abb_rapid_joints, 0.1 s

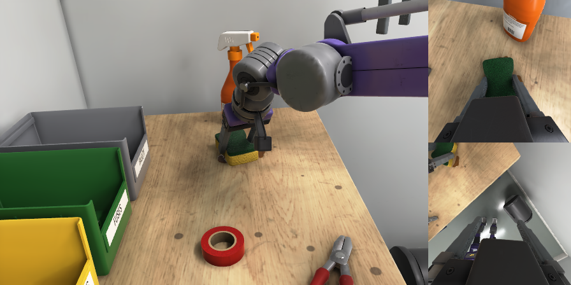R joints -4 40 49 -1 82 4, 568 -141 242, 0 0 -100, 0 -100 0, 80. L joints -2 45 95 17 50 -31, 754 100 23, 52 -24 -82, -42 -91 0, 51. Torso joints 282. Camera 266 576 391, 67 -57 -47, -68 -73 -8
T_ROB_R: MoveAbsJ [-3.6,40.1,49.5,-0.5,81.9,3.6], vmax, fine, tool0;
T_ROB_R: g_MoveTo 80.0;
T_ROB_L: MoveAbsJ [-1.6,45.1,94.6,17.1,50.3,-30.8], vmax, fine, tool0;
T_ROB_L: g_MoveTo 51.4;
Set_torso [281.8];

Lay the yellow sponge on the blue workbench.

T_ROB_R: MoveAbsJ [-3.6,40.6,48.9,-0.5,82.0,3.5], vmax, fine, tool0;
T_ROB_L: MoveAbsJ [-3.5,43.1,96.6,15.2,50.0,-28.3], vmax, fine, tool0;
T_ROB_L: g_MoveTo 49.8;
